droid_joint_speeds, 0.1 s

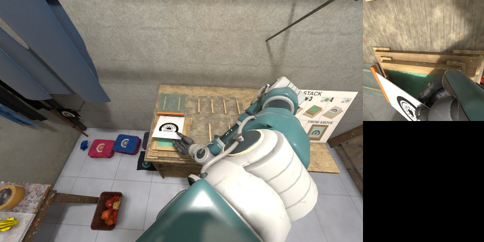R joints 30 71 -103 129 -36 -67 -72, 350 -245 115, 100 2 -5, -5 -7 -100, 0, tips 16 41 123, 20 55 124, 4 50 125, -13 59 121, -27 51 110. Torso joints 827. Base. Head -41 57. Camera 104 -51 735, 41 -35 -84, -66 -75 0

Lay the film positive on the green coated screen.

[0.00, 0.00, 0.00, 0.00, 0.00, 0.00, 0.00, 1.00, 0.000, 0.000, 0.000, 0.000, 0.000, 0.000, 0.000, 0.000, 0.000, 0.000, 0.000, 0.000, 0.000, 0.000, 0.000, 0.000, 0.000, 0.000, 0.00, 0.00, 0.00]
